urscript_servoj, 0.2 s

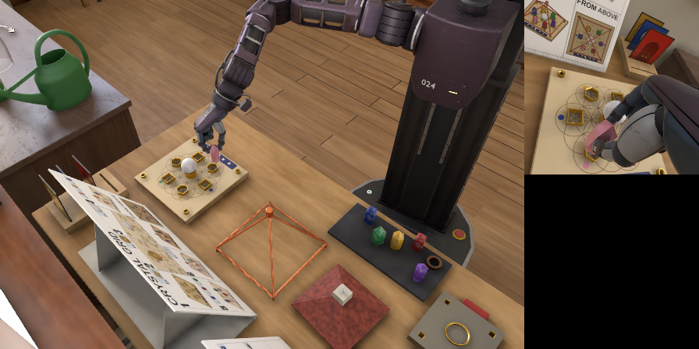R joints 110 74 -120 97 63 -53 75, 533 -409 106, 12 18 -98, 80 -60 -1, 9, tips 13 23 104, 13 52 105, 6 37 53, -8 34 48, -18 34 44. Torso joints 571. Base. Camera 1073 186 881, -52 -42 -75, -59 81 -5
servoj([1.9185, 1.2970, -2.0870, 1.6871, 1.0998, -0.9206, 1.3047])
rq_move(226)
set_thumb([0.013, 0.023, 0.104])
set_index([0.013, 0.052, 0.105])
set_middle([0.006, 0.037, 0.053])
set_ring([-0.008, 0.034, 0.048])
set_little([-0.018, 0.034, 0.044])
set_torso([0.571])
set_base([0.000, 0.000, 0.0000])

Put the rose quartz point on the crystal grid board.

servoj([1.8798, 1.3002, -2.1212, 1.6363, 1.0854, -0.8429, 1.2979])
rq_move(255)
set_thumb([0.014, 0.037, 0.101])
set_index([0.015, 0.039, 0.100])
set_ring([-0.008, 0.035, 0.048])
set_torso([0.572])
set_base([0.000, 0.000, -0.0002])
